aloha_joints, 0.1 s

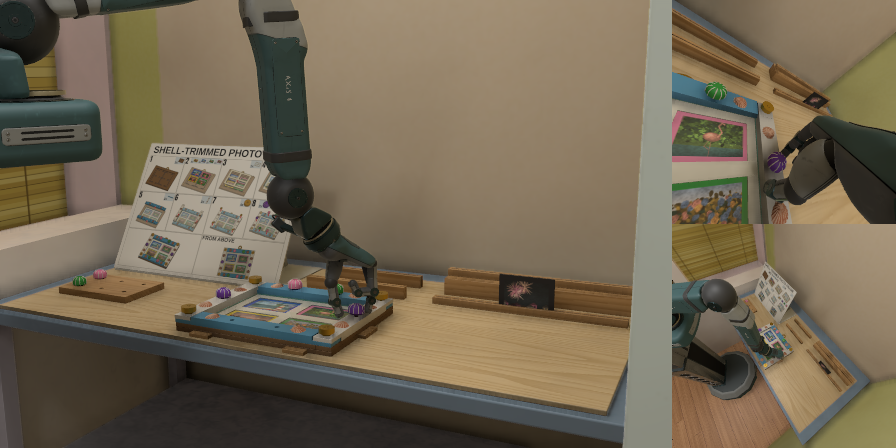R joints 15 69 108 -34 -1, 548 -117 857, 0 -1 -100, 97 -24 0, 23, tips 15 21 124, 15 74 126, 7 44 74. Torso joints 845. Base. Camera -268 -1136 1259, 60 78 -19, 79 -61 -1
[0.265, 1.202, 1.883, -0.594, -0.023, 0.24, 0.015, 0.021, 0.124, 0.015, 0.074, 0.126, 0.007, 0.044, 0.074, 0.845, 0.000, 0.000, 0.000]

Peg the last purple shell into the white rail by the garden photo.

[0.259, 1.198, 1.888, -0.595, -0.025, 0.22, 0.015, 0.021, 0.125, 0.016, 0.071, 0.125, 0.007, 0.044, 0.074, 0.845, 0.000, 0.000, 0.000]
